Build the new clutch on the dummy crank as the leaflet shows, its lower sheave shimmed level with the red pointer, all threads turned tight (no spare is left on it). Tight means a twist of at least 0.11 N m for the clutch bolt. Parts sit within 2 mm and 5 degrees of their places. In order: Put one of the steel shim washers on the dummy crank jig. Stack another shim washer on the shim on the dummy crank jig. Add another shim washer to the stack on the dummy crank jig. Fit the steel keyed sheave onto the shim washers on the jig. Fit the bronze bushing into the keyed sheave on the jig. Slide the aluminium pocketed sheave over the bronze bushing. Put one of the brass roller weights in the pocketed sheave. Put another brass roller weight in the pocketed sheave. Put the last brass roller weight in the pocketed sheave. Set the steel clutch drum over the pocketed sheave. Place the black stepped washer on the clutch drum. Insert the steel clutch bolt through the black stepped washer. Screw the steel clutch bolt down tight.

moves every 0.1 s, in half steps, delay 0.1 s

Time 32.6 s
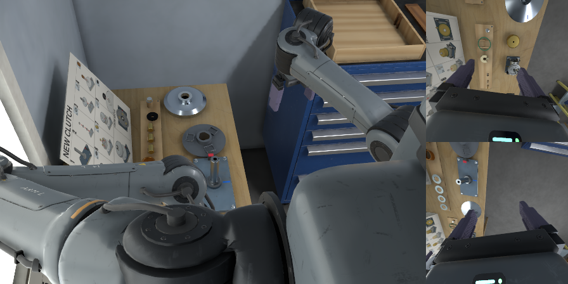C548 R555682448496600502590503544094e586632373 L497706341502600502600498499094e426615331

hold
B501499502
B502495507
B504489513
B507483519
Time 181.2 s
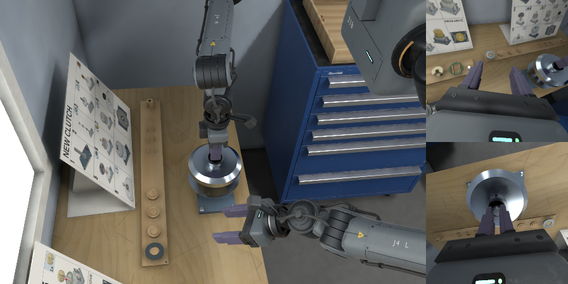C548 R509731443500600500511500401016e513638512 L511715378422557525531501595060e605630313

R502500501500500500510
hold
hold
hold
R498500499500474500500
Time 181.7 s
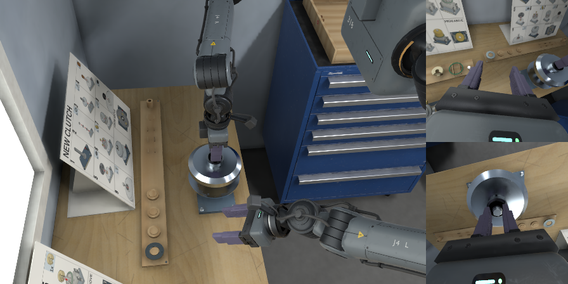C548 R509731444500600500511500401026e513638512 L511715378422557525531501595060e605630313

R498500499500430500500
R500498500500400500500
R500498500500390500500
R500500500500390500500e495466486
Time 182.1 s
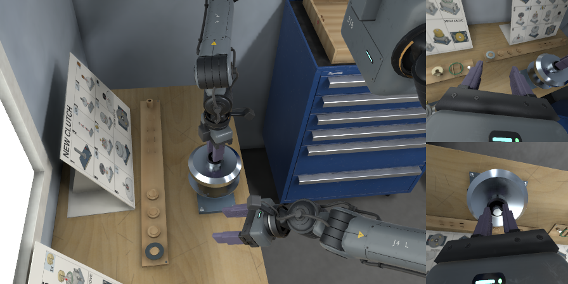C548 R509731444500600500562500422026e512634511 L511715378422557525531501595060e605630313

R500500500500390500500
R500498500500390500500
R500500500500390500500e498468486
R500500500500390500500
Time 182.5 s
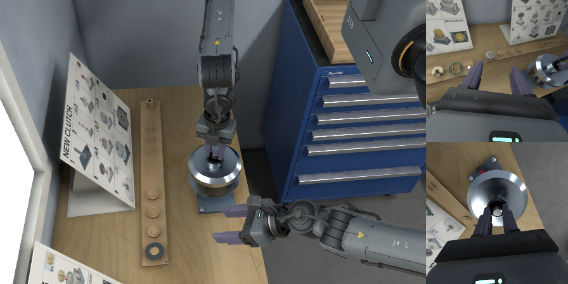C548 R509731444500600500600500494026e511626508 L511715378422557525531501595060e605630313

R500500500500390500500
R500500500500390500500e500464480
R500500500500390500500
R500498500500390500500
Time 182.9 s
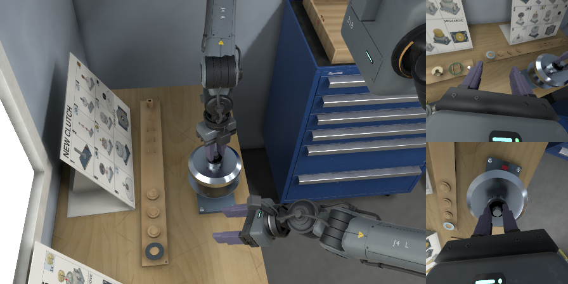C548 R509731444500600500571500570026e512619504 L511715378422557525531501595060e605630313

R500498500500390500500e507462475
R500500500500390500500
R500500500500390500500
R500500500500390500500e504484488
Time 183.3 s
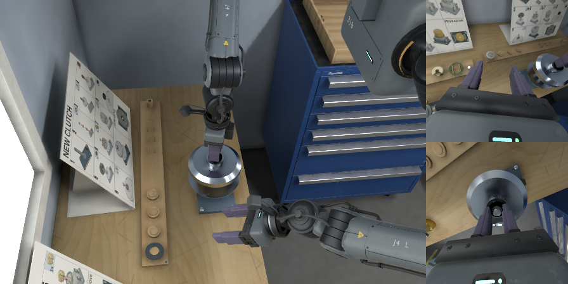C548 R509731444500600500485500599026e513611499 L511715378422557525531501595060e605630313

R500498500500390500500e500498500
R500500500498392499500e499498504
R502500501498392499500e499498504
R500500500499390502500e500500500
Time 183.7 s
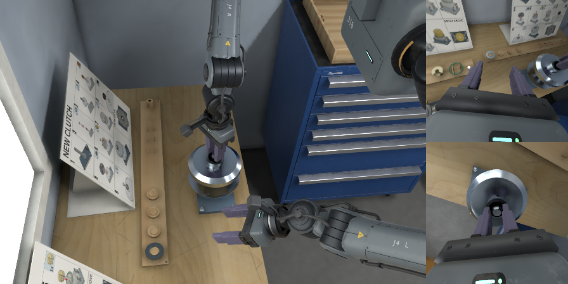C548 R509731444500600500423500564026e513611499 L511715378422557525531500595060e605630313

R498500499499390502500e500496500
R500500500500390500500e500498500
R500500500500390500500e500502500
R500500500500390500500e500502500
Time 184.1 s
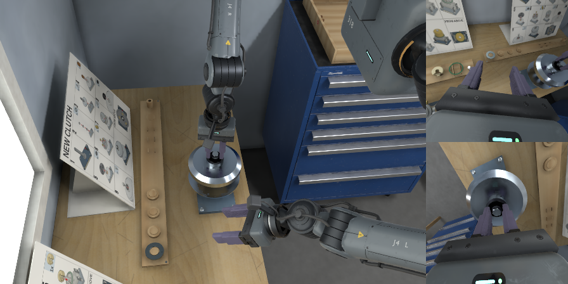C548 R509730444500600500403500475026e513610499 L511715378422557525531500595060e605630313

R500500500500390500500e500502500
R500498500500390500500e500498500
R500500500500390500500
R500500500500390500500
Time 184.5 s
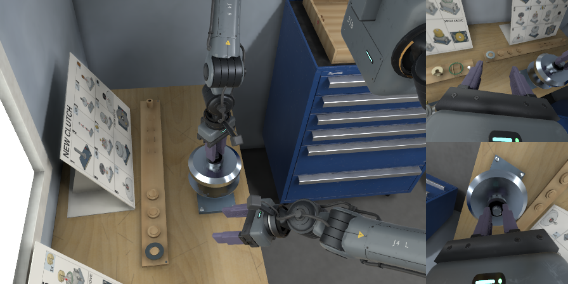C548 R509730444500600500445500417026e514609498 L511715378422557525531501595060e605629313

R500500500500390500500
R500500500500416500500
R500500500500460500500
hold
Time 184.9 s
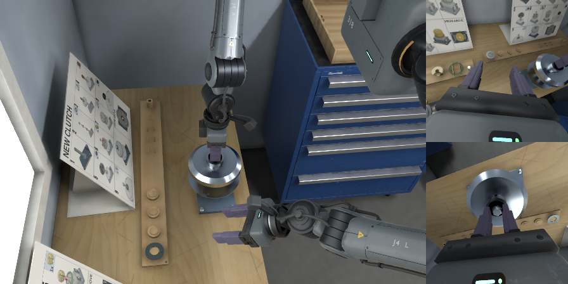C548 R509730444500600500510500401026e516604493 L511715378422557525531501595060e605629313

hold
R500500500500500500493
hold
hold
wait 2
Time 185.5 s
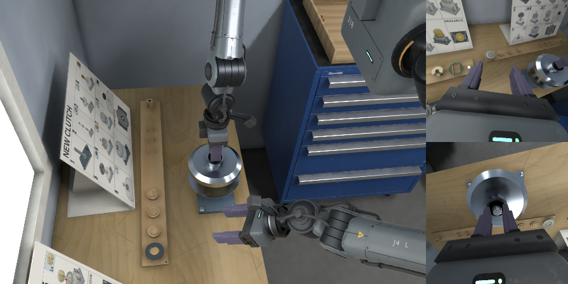C548 R509730444500600500512500401019e516604493 L511715378422557525531501595060e605629313

R500500500500502500493
hold
hold
R500500500500506500500
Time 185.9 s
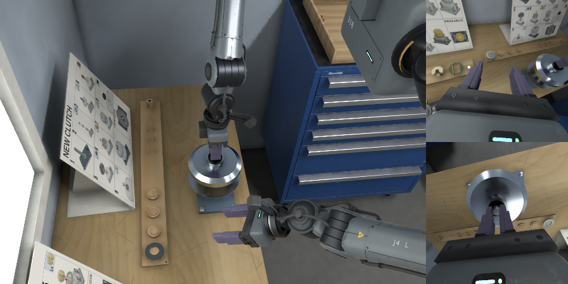C548 R509730444500600500511500401016e516604493 L511715378422557525531501595060e605629313

R500500500500546500494
R500500500500588500500
R500500500500606500500
R500500500500610500500
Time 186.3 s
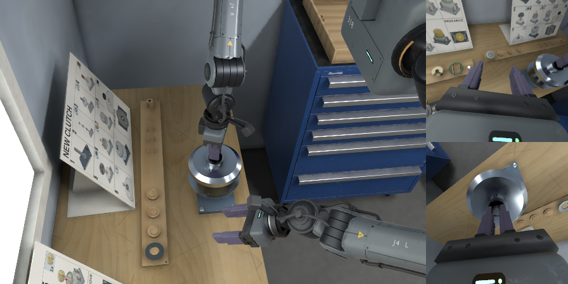C548 R509730444500600500458500409016e514609498 L511715378422557525531501595060e605629313

R500500500500610500500
R500500500500610500500
R500500500500610500500
R500500500500610500500
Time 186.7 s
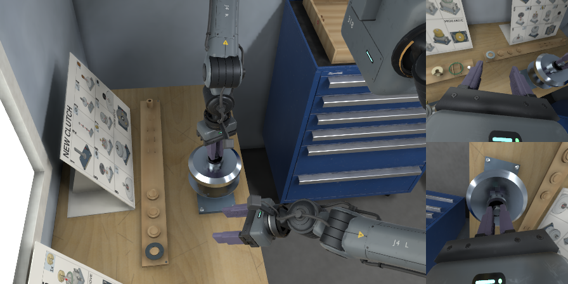C548 R509730444500600500402500481016e512617503 L511715378422557525531501595060e605629313

R500500500498610499500
R498500499500610500500
R498500499500610500500
R498500499500610500500e500528513
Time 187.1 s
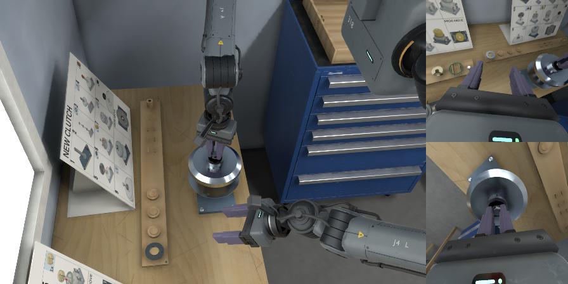C548 R509730444500600500420500561016e511625508 L511715378422557525531501595060e605629313

R498500499500608500500
R498500499499610502500
R497500500499610502500
R497500500500610500500
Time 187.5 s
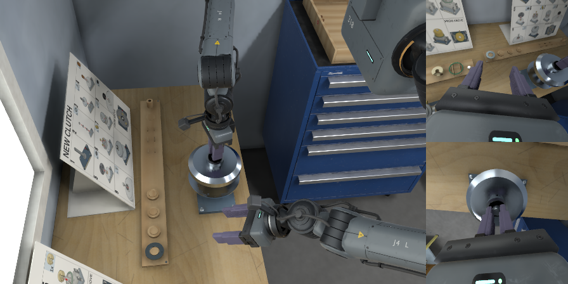C548 R509731444500600500491500600016e512632511 L511715378422558525531500595060e605629313

R497500500500610500500e500506503
R497500500500610500500e500498497
R497500500500610500500e500496497
R499500502500610500500e500500500
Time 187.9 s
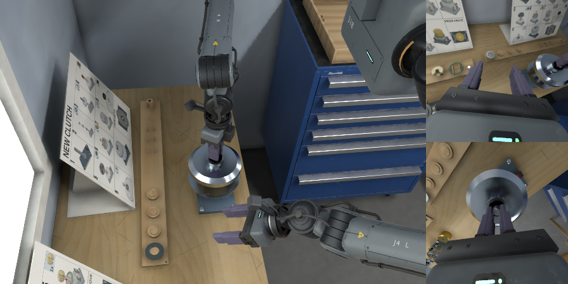C548 R509731443500600500560500580016e512633511 L511715378422557525531501595060e605629313

R499500502500610500500e500500497
R499500502500610500500e500502500
R499500502500610500500e500500497
R499500502500610500500e498492499
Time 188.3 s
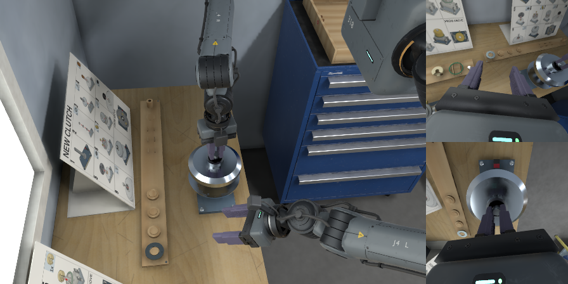C548 R509731443500600500600500508016e512634511 L511715378422557525531501595060e605629313

R499500502500610500500e500500497
R499500502500610500500e500500500
R500500503500610500500e500502500
R500500503501610498500
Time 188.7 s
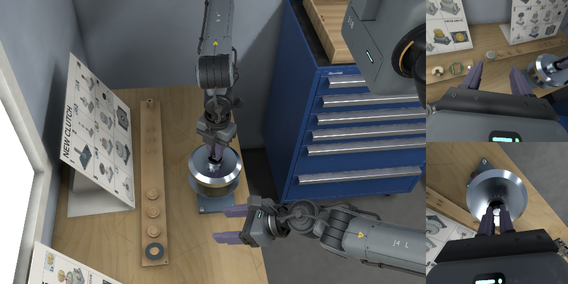C548 R509731443500600500573500432016e512633511 L511715378422557525531501595060e605630313

R500500503501610498500
R500500503500600500500e504522508
R502500501500562500500
R502500501500522500500
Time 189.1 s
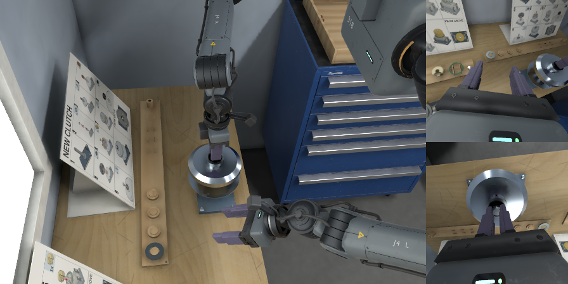C548 R509731443500600500513500401016e513638512 L511715378422557525531501595060e605629313

hold
hold
R502500501501500498510
hold
hold
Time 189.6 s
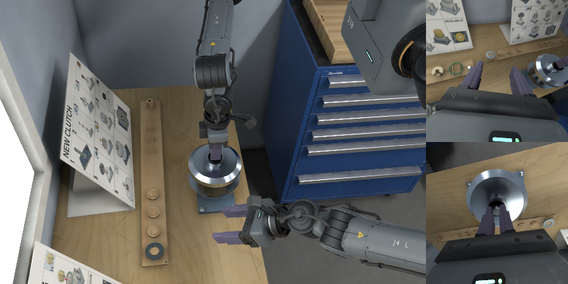C548 R509731443500600500511500401016e513638512 L511715378422557525531501595060e605629313

R502500501500498500500
hold
hold
R498500499500492500500
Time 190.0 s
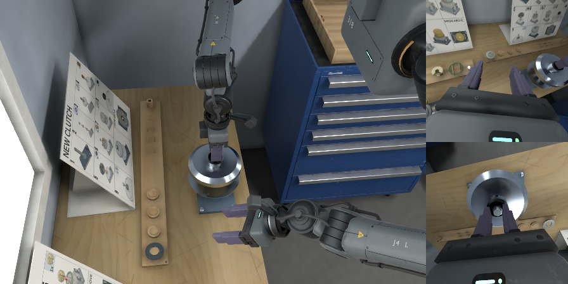C548 R509731444500600500512500401026e513638512 L511715378422557525531501595060e605629313

R498500499500454500500
R500500500500412500500
R500498500500394500500e494468491
R500498500500392500500
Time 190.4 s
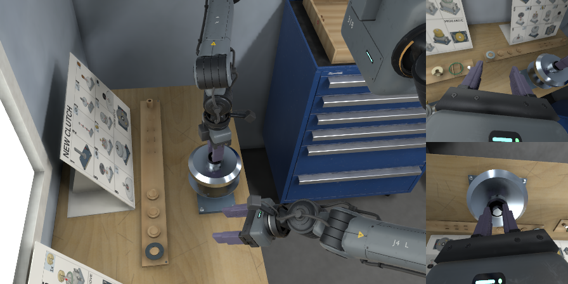C548 R509731444500600500554500416026e512634511 L511715378422557525531501595060e605630313

R498500499500390500500
R500500500500390500500e497468488
R500500500500390500500
R500500500500390500500
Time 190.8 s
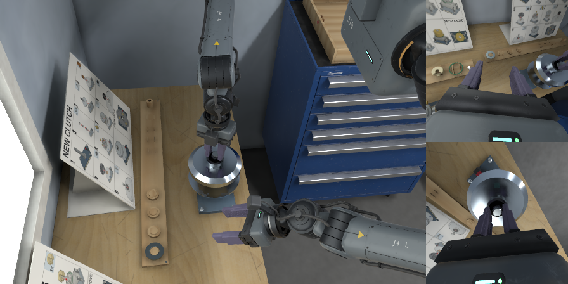C548 R509731444500600500599500483026e512627508 L511715378422557525531501595060e605630313

R500500500500390500500e499466484
R500498500500390500500
R500498500500390500500e502462481
R500500500500390500500
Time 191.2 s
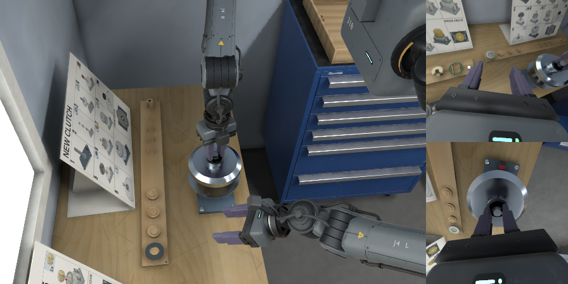C548 R509731444500600500571500570026e512620505 L511715378422557525531501595060e605630313

R500500500500390500500
R500500500500392500500e506466479
R500500500500390500500
R500500500500390500500
